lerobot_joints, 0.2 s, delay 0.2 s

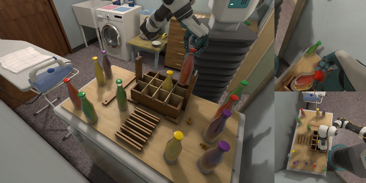R joints 24 47 131 92 -102 -22, 372 -226 1149, 1 0 -100, 25 97 1, 18, tips 16 30 124, 24 63 125, 6 63 125, -10 43 56, -22 42 51. Torso joints 448. Base. Camera 922 -351 1425, -70 -15 -70, -18 98 -3
{"j1.pos": 24.2, "j2.pos": 47.3, "j3.pos": 131.1, "j4.pos": 92.1, "j5.pos": -101.9, "j6.pos": -22.4, "grip.pos": 19, "thumb_x.pos": 15.8, "thumb_y.pos": 29.5, "thumb_z.pos": 123.9, "index_x.pos": 24.2, "index_y.pos": 63.2, "index_z.pos": 124.8, "middle_x.pos": 6.4, "middle_y.pos": 62.6, "middle_z.pos": 125.2, "ring_x.pos": -9.9, "ring_y.pos": 43.0, "ring_z.pos": 55.7, "little_x.pos": -21.8, "little_y.pos": 41.9, "little_z.pos": 50.5, "t1.pos": 448.3, "forward.pos": 0.0, "left.pos": 0.0, "turn_left.pos": 0.0}

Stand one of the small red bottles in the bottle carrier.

{"j1.pos": 21.8, "j2.pos": 47.2, "j3.pos": 131.2, "j4.pos": 90.4, "j5.pos": -100.7, "j6.pos": -24.1, "grip.pos": 4, "thumb_x.pos": 15.8, "thumb_y.pos": 46.5, "thumb_z.pos": 118.9, "index_x.pos": 22.7, "index_y.pos": 55.1, "index_z.pos": 122.3, "middle_x.pos": 6.0, "middle_y.pos": 53.3, "middle_z.pos": 121.3, "ring_x.pos": -10.0, "ring_y.pos": 43.2, "ring_z.pos": 55.6, "little_x.pos": -21.2, "little_y.pos": 41.1, "little_z.pos": 50.9, "t1.pos": 448.4, "forward.pos": 0.0, "left.pos": 0.0, "turn_left.pos": 0.0}
